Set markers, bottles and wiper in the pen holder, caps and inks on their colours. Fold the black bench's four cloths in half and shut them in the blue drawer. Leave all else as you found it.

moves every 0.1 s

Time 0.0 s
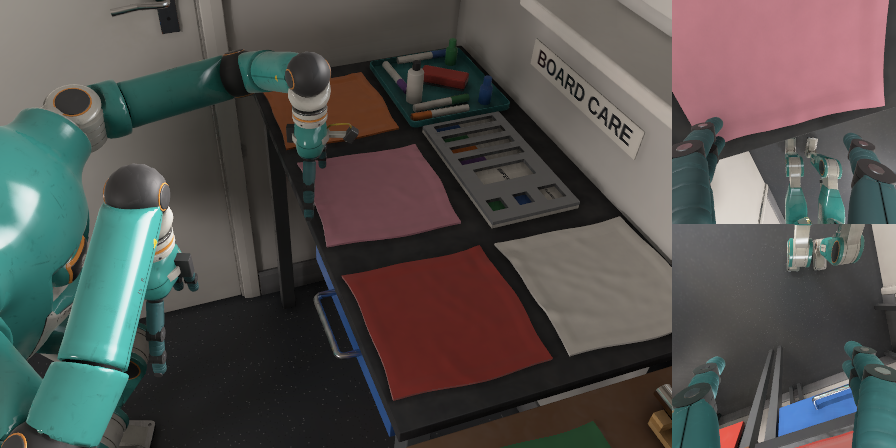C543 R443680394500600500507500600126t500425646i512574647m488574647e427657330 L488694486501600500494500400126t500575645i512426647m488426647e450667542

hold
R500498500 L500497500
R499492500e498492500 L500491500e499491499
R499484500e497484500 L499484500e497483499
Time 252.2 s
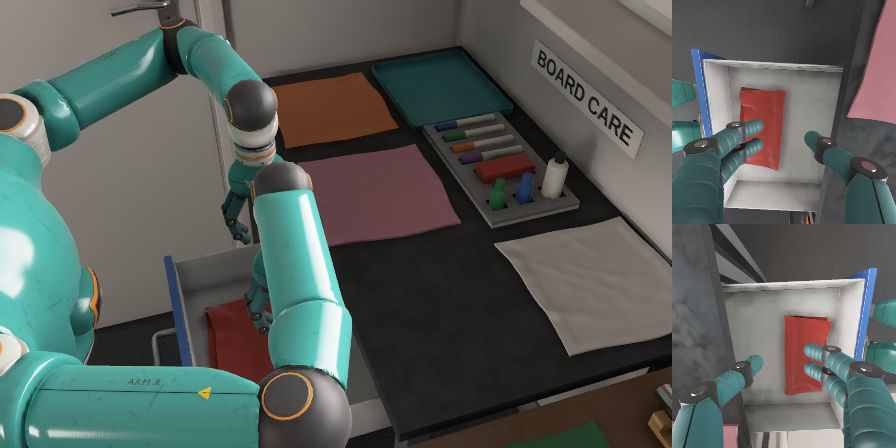C543 R485682398500600500405500469044t500469645i512530647m488530647e492627324 L470682445500600500595500531045t500531646i512469647m488469647e432635508

B502509500
B502516500
B502522500
B503527500
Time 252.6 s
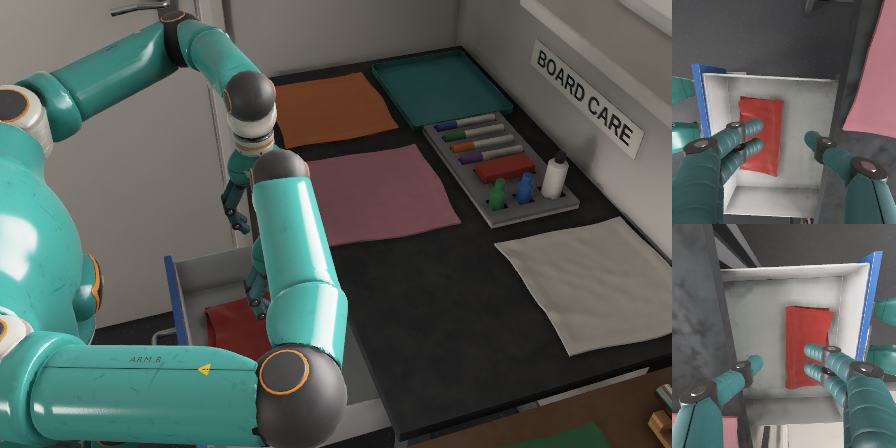C543 R484682406500600500405500469044t500469645i512530647m488530647e491627330 L469682453500600500595500531045t500531646i512469647m488469647e431635515

B504531499
B505533499
B505533500
B504533500
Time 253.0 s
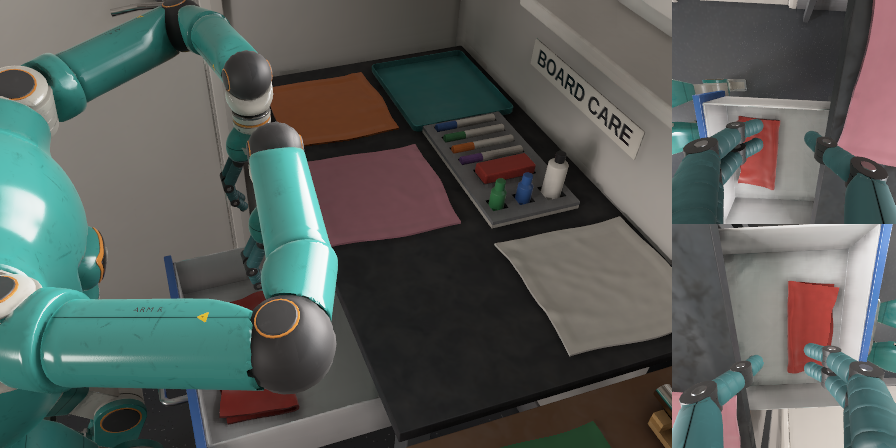C543 R481682421500600500405500469044t500469645i512530647m488530647e489627344 L466682467500600500595500531045t500531646i512469647m488469647e429635529

B504532500
B504529500
R500500500 B504525500
B503520499
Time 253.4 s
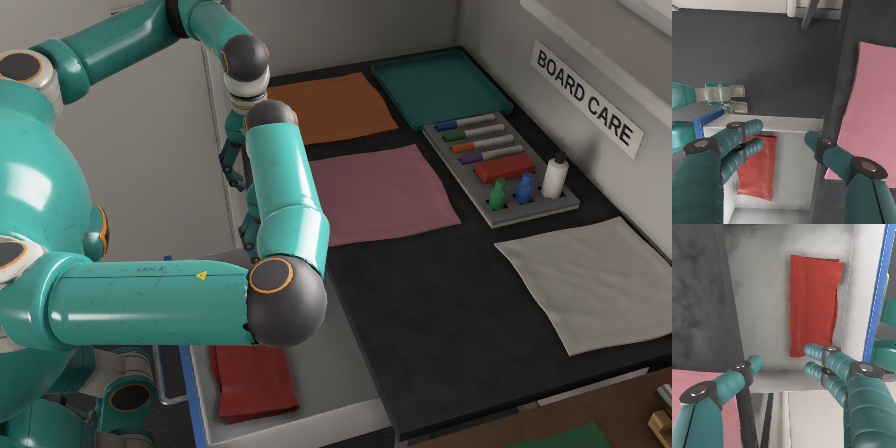C543 R479682433500600500405500470044t500469645i512530647m488530647e486627358 L464682480500600500595500530045t500531646i512469647m488469647e426635542

B502515499
B501508500
hold
hold
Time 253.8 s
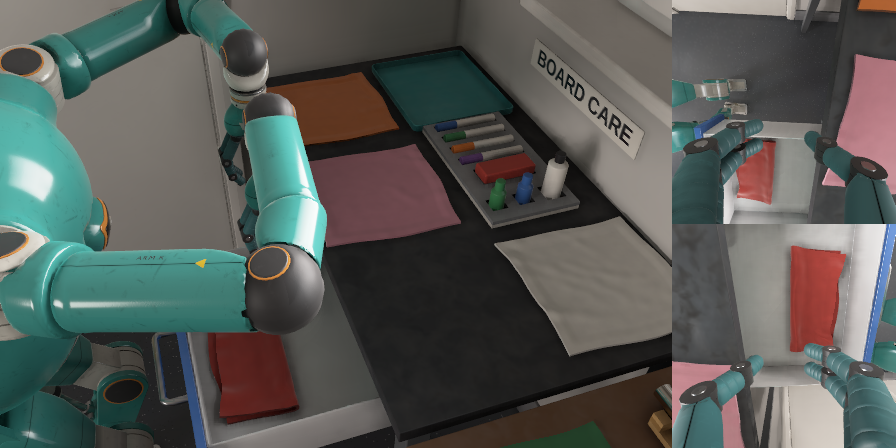C543 R478682436500600500405500470044t500469645i512530647m488530647e486627362 L464682482500600500595500530045t500531646i512469647m488469647e426635546

hold
hold
hold
R509500507 L509500507
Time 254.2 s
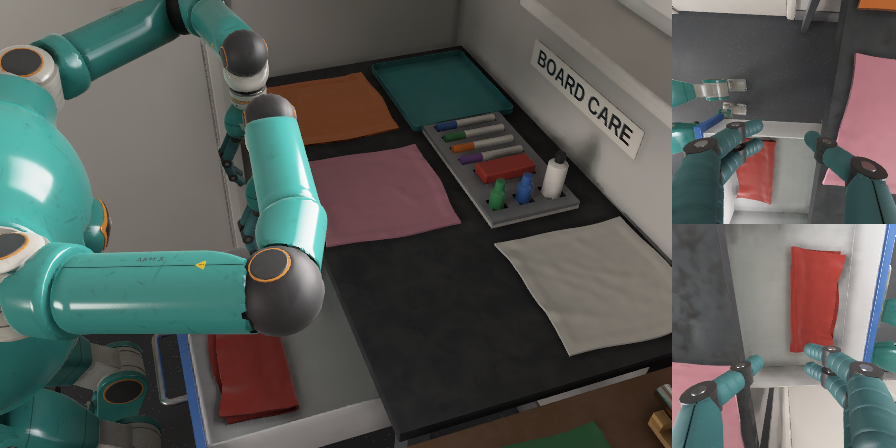C543 R479682436500600500405500470044t500469645i512530647m488530647e486627361 L464682483500600500595500530045t500531646i512469647m488469647e426635546

R519500514 L520500513
R527500520500501500500 L529501520500501500500
R532500524 L534500524
R534501525500501500500 L536500525500501500500
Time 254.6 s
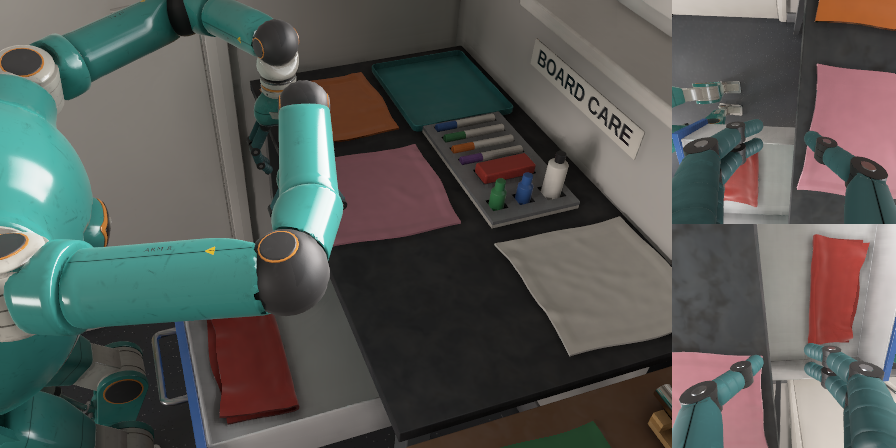C543 R491682445499600500404499471044t500468645i512530647m488530647e487629370 L477682492499600500596501530045t500531646i512469647m488469647e426635546

R534501525 L536500524500502499500
R534501525500501499500e500499531 L536500525
R534500526500502499500 L537500526500501499500
R534500526 L536500525
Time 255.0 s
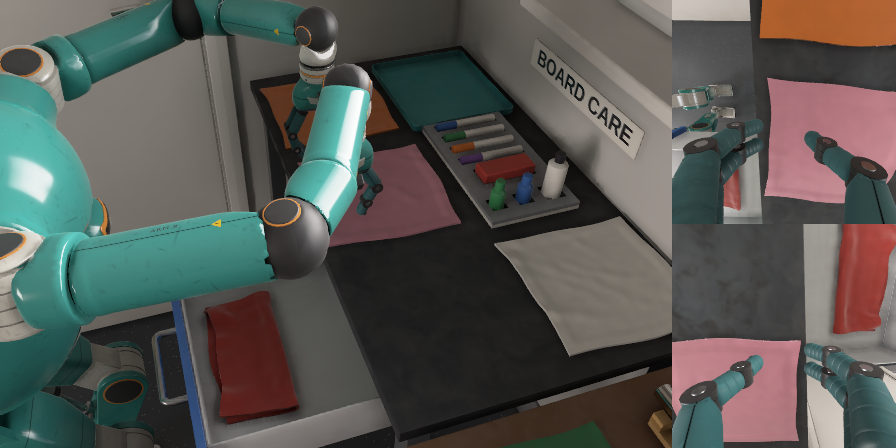C543 R506682457499600499404499473044t500468645i512530647m488530647e487629383 L493682504499600499596501527045t500531646i512469647m488469647e429636543

R534501525 L536500524500501499500
R531501523501501499500 L533500522
R528500521 L529500520501501499500
R522500516500501499500 L523500516
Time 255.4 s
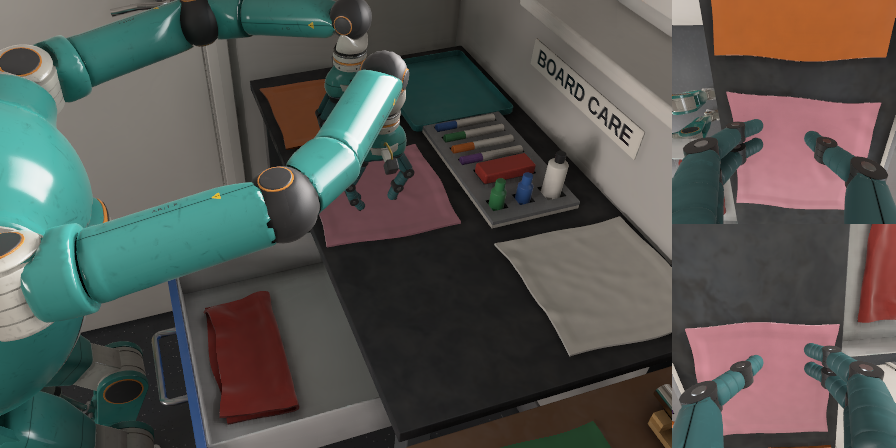C543 R519682466499600500403499474044t500468645i512530647m488530647e483631400 L506682514499600500597501526045t500531646i512469647m488469647e435635536

R515500511 L516500511
R508500505 L508500505
hold
hold
